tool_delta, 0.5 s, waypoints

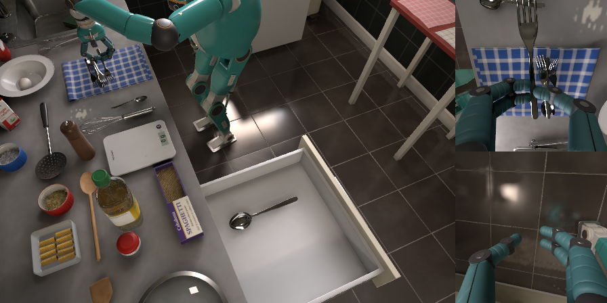R -177 1504 1682, 10 97 20, 51 13 -85, 30, tips 0 -24 146, 12 22 147, -12 22 147. L -469 815 934, 2 100 -3, -94 1 -33, 2, tips 0 12 130, 12 -8 131, -12 -6 131. Base. Camera 1832, 0 84 54, 100 0 0

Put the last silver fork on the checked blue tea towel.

R500500500500500500501t500500500i500500500m500500500 L482540522499500495498t500497498i500502499m500503499 B500500500
